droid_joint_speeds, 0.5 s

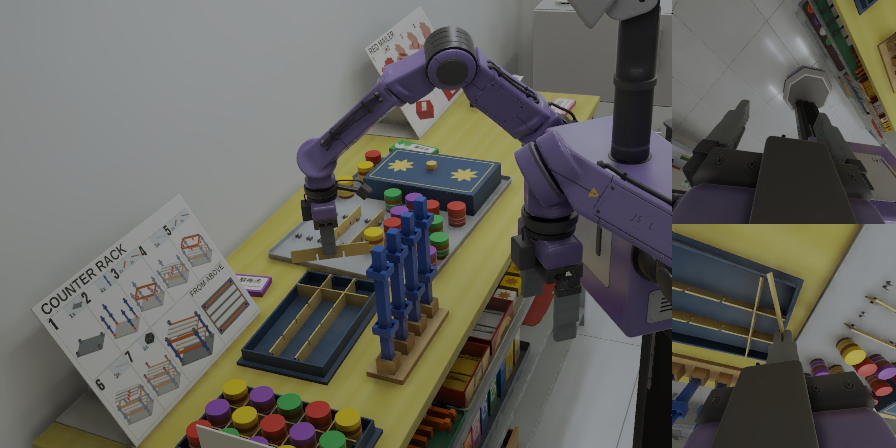R joints 141 -2 -20 96 33 -57 -2, 517 -360 106, -1 -1 -100, -16 -99 1, 1. L joints 169 71 52 120 6 -145 105, 332 302 347, 0 0 -100, -1 -100 0, 94. Torso joints 740. Base. Camera 739 1169 1035, -14 -86 -49, -97 21 -11

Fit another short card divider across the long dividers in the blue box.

[-0.18, -0.30, 0.10, -0.23, 0.25, -0.11, 0.91, 1.00, 0.00, 0.00, 0.00, 0.00, 0.00, 0.00, 0.00, 0.00, 0.000, 0.000, 0.000, 0.000]
